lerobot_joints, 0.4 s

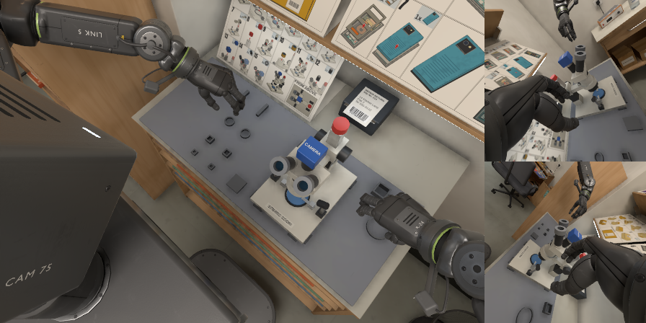R joints 99 79 -110 127 115 -41 -55, 395 -194 295, 15 14 -98, 10 98 15, 46, tips 13 9 104, 20 68 105, 5 69 105, -8 34 56, -18 32 50. L joints 90 81 -108 126 -68 29 137, 402 188 270, 10 -24 -97, -37 89 -26, 38, tips 13 -14 104, 19 -65 105, 5 -65 105, -9 -34 55, -18 -33 50. Torso joints 846. Base. Camera 144 -141 883, 28 32 -91, 68 -73 -5
{"right_j1.pos": 99.2, "right_j2.pos": 79.3, "right_j3.pos": -110.5, "right_j4.pos": 126.9, "right_j5.pos": 115.0, "right_j6.pos": -41.1, "right_j7.pos": -54.8, "right_grip.pos": 57, "right_thumb_x.pos": 12.6, "right_thumb_y.pos": 9.4, "right_thumb_z.pos": 104.4, "right_index_x.pos": 19.7, "right_index_y.pos": 68.0, "right_index_z.pos": 105.3, "right_middle_x.pos": 5.3, "right_middle_y.pos": 68.6, "right_middle_z.pos": 105.0, "right_ring_x.pos": -8.1, "right_ring_y.pos": 33.8, "right_ring_z.pos": 55.6, "right_little_x.pos": -17.6, "right_little_y.pos": 32.4, "right_little_z.pos": 49.7, "left_j1.pos": 89.7, "left_j2.pos": 80.5, "left_j3.pos": -108.3, "left_j4.pos": 126.5, "left_j5.pos": -67.8, "left_j6.pos": 29.2, "left_j7.pos": 137.1, "left_grip.pos": 48, "left_thumb_x.pos": 12.9, "left_thumb_y.pos": -13.6, "left_thumb_z.pos": 104.4, "left_index_x.pos": 19.4, "left_index_y.pos": -64.6, "left_index_z.pos": 105.5, "left_middle_x.pos": 5.1, "left_middle_y.pos": -64.8, "left_middle_z.pos": 105.4, "left_ring_x.pos": -8.6, "left_ring_y.pos": -34.3, "left_ring_z.pos": 55.4, "left_little_x.pos": -18.2, "left_little_y.pos": -33.4, "left_little_z.pos": 49.6, "t1.pos": 845.9, "forward.pos": 0.0, "left.pos": 0.0, "turn_left.pos": 0.0}

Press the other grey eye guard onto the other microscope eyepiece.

{"right_j1.pos": 93.3, "right_j2.pos": 84.5, "right_j3.pos": -111.3, "right_j4.pos": 120.8, "right_j5.pos": 125.2, "right_j6.pos": -35.3, "right_j7.pos": -58.8, "right_grip.pos": 58, "right_thumb_x.pos": 12.8, "right_thumb_y.pos": 9.2, "right_thumb_z.pos": 104.5, "right_index_x.pos": 19.6, "right_index_y.pos": 68.2, "right_index_z.pos": 105.3, "right_middle_x.pos": 5.3, "right_middle_y.pos": 68.5, "right_middle_z.pos": 105.0, "right_ring_x.pos": -8.2, "right_ring_y.pos": 33.9, "right_ring_z.pos": 55.6, "right_little_x.pos": -17.4, "right_little_y.pos": 32.3, "right_little_z.pos": 49.7, "left_j1.pos": 89.7, "left_j2.pos": 80.5, "left_j3.pos": -108.3, "left_j4.pos": 126.4, "left_j5.pos": -67.9, "left_j6.pos": 29.2, "left_j7.pos": 137.1, "left_grip.pos": 48, "left_thumb_x.pos": 12.9, "left_thumb_y.pos": -12.9, "left_thumb_z.pos": 104.4, "left_index_x.pos": 19.5, "left_index_y.pos": -63.8, "left_index_z.pos": 105.4, "left_middle_x.pos": 5.0, "left_middle_y.pos": -64.8, "left_middle_z.pos": 105.4, "left_ring_x.pos": -8.6, "left_ring_y.pos": -34.3, "left_ring_z.pos": 55.5, "left_little_x.pos": -18.0, "left_little_y.pos": -33.4, "left_little_z.pos": 49.6, "t1.pos": 845.9, "forward.pos": 0.0, "left.pos": 0.0, "turn_left.pos": 0.0}
